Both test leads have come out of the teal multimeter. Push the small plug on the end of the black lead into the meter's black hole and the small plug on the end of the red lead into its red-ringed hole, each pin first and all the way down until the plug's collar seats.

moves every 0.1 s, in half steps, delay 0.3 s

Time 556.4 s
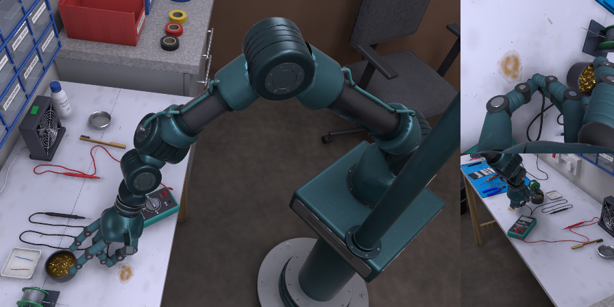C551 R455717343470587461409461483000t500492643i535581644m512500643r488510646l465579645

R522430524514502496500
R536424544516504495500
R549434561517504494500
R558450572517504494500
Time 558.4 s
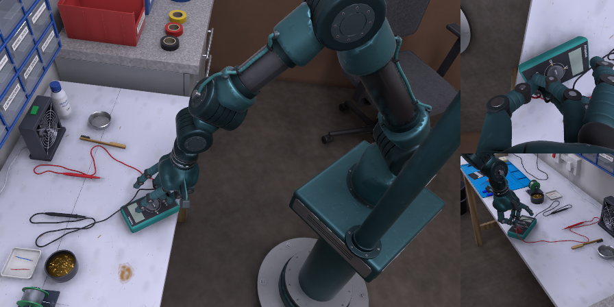C551 R485707381478597497405478480000t500492643i535578645m512500643r488510646l465578645

R501510497
R500506496
R498502497
R497502495
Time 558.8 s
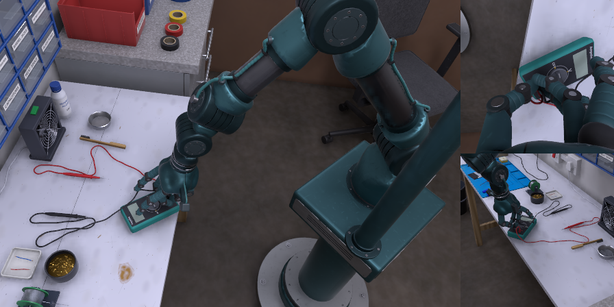C551 R486711381478597497405478480000t500492643i535578645m512500643r488510646l465578645

R497502495
hold
R499500498
hold
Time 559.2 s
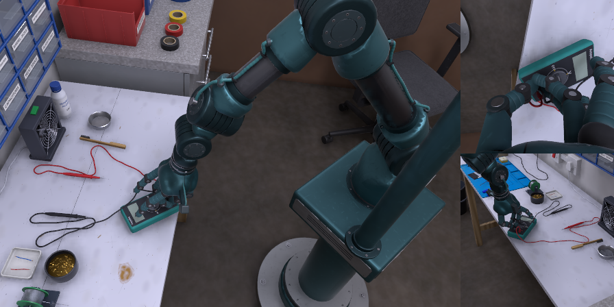C551 R485711380478597497405478480000t500492643i535578645m512500643r488510646l465578645

hold
R501500502493500504500
R503502505485500507500
R504502510477500509500
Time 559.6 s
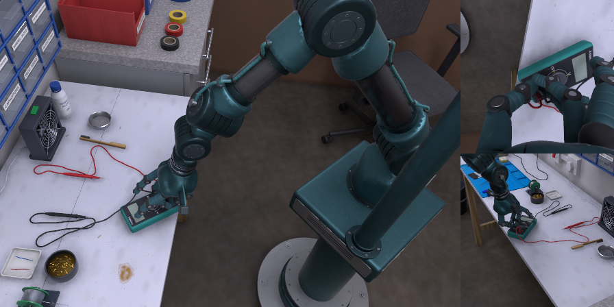C551 R485711380478597497405478480000t500492643i535578645m512500643r488510646l465578645

R504502510473500510500
R504502510471500511500
R504502510471500511500
R504504510474500511500
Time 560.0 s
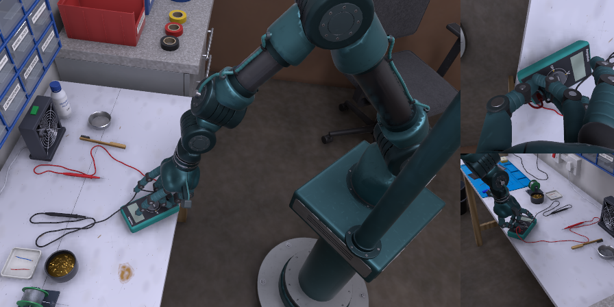C551 R485711381473595485406470483000t500492643i535578645m512500643r488510646l465578645

R504506507479500508500
R502504503487500506500
hold
hold
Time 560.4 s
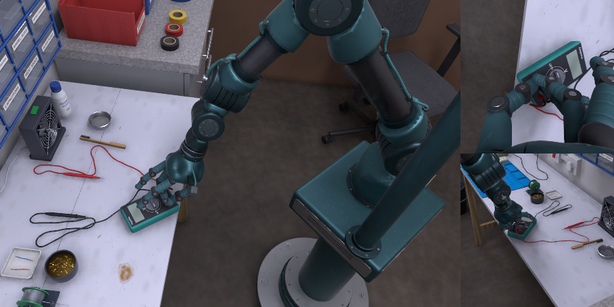C551 R486711382466589469409461489000t500493643i535578645m512500643r488510646l465578645

hold
R500508500
R500512500
R500514500
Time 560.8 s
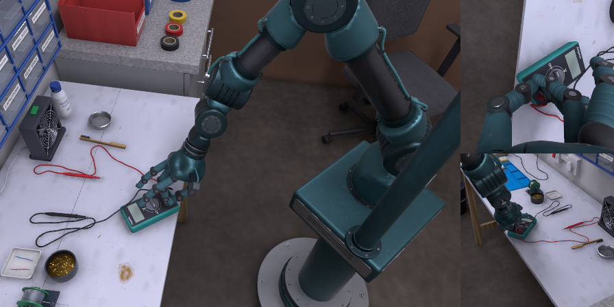C551 R486711382465588467409460490000t500493643i535578645m512500643r488510647l465578645

R502512499
R502512499
R502512499
R500512500
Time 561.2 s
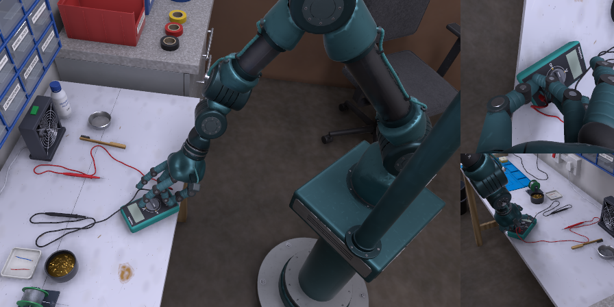C551 R486713382465587467409459490000t500493642i535578645m512500643r488511647l465578645

hold
hold
hold
R500506500t500507497m500495498r500490496
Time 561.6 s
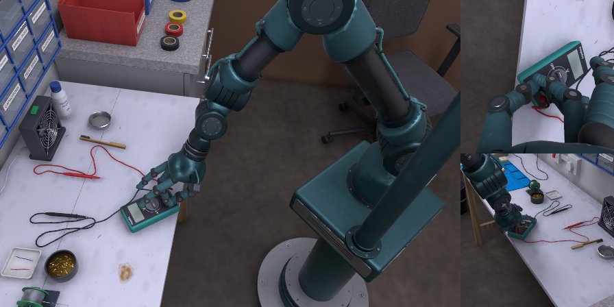C551 R486713382465587467409459490000t500494642i535578645m512501643r488511647l465578645

R500504500t500499500m500499500r500499500
R499500498m500501500r500501500
R499496498
R501480497499498498500t500499500m500501500
R501462497496498498500m500501500r500501500
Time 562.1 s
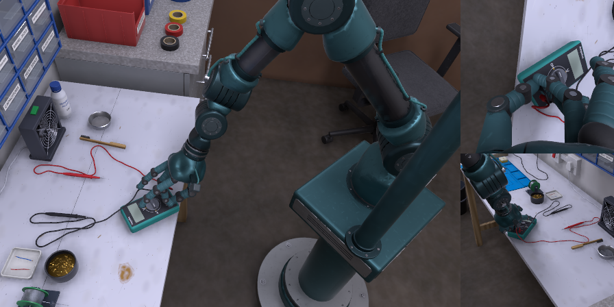C551 R486713382465587467409460490000t500493642i535578645m512502644r488512647l465578645

R501454497494500499500t500496500i500502499m500505500r500504499l500502499
R501464494t500494501i500513493m500510502l500513493
R502480496497500499500t500493501i500517491m500510502r500502500l500514492
R501492497t500494501i500516490m500508502l500514492
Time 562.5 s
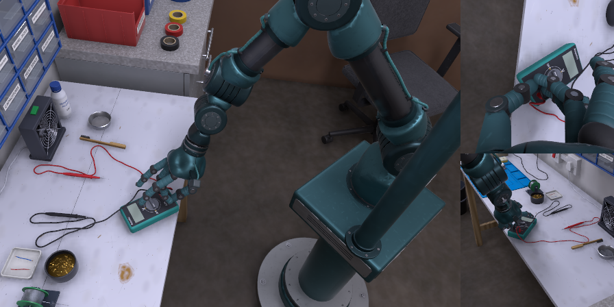C551 R486707382466587465409460490000t500491642i535578645m512504644r488514647l465578645

R498498501499500498500t500495501i500512491r500499500l500512491
R500500500i500507494m500503501l500510492
Ri500508493l500507494
Ri500507494
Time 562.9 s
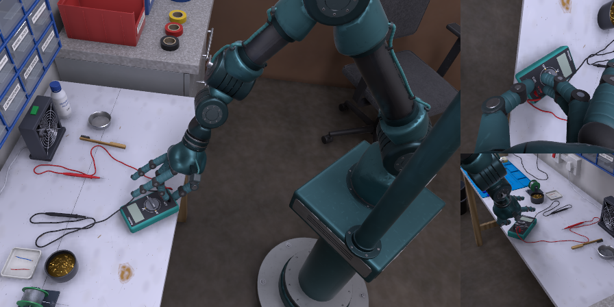C551 R486704381466587464408461491012t500485644i535595636m512514646r488516647l465595636

Rt500501500i500504496m500499500r500498500l500503498
R498500501t500504500m500495500r500495500
hold
Rm500495500r500495500
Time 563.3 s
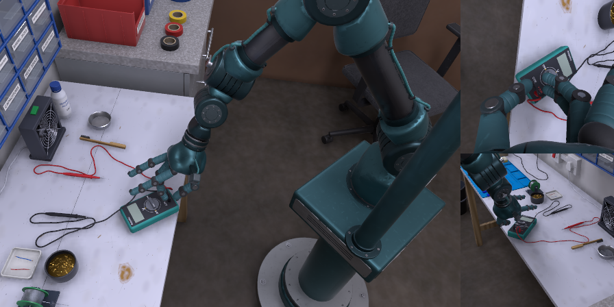C551 R486704381467587464408461491013t500483644i535601630m512515647r488515647l465602630

Rt500504501m500495500r500495500
Rm500495500r500495500
Rt500504500m500495500r500495500
Rt500505500r500496500
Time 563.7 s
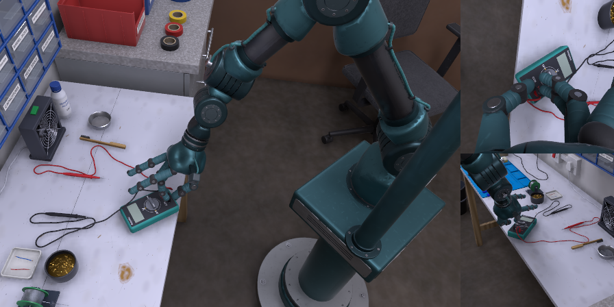C551 R486704381467587464408461491004t500487644i535602629m512509647r488510647l465603629

Rt500503499m500498499r500498499
Rt500510495i500497502m500492496r500492496l500497502
Rt500519490i500495504m500485492r500485492l500494505
Rt500524486i500494505m500481490r500481490l500494505
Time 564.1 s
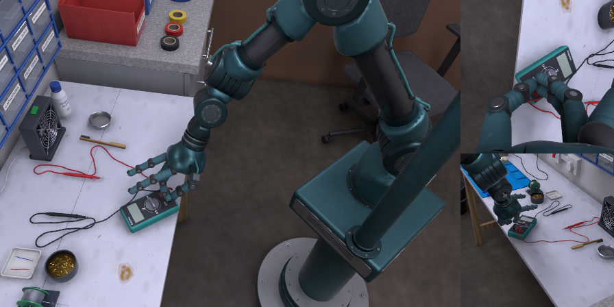C551 R486704381467587464408461491000t500491644i535602629m512505647r488505647l465603629

R499502498t500517490i500494505m500486493r500487493l500494505
Rt500510495i500494505m500492497r500492497l500494505
R500504500t500503498i500493504m500497499r500498499l500493505
Rt500498501i500493504m500502501r500502501l500493504
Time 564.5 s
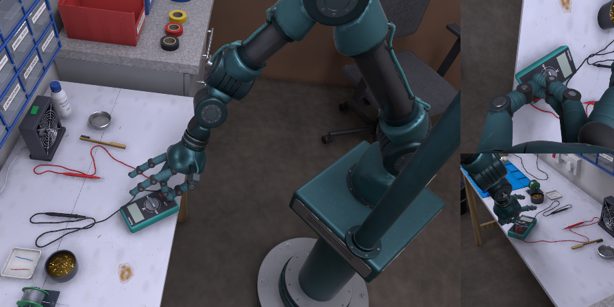C551 R486704381467587464408461491000t500495642i535596634m512501645r488501645l465596634

R500504500t500498500i500493504l500494504
R500502500i500497502l500496502
Rl500498501
Ri500502500l500501499
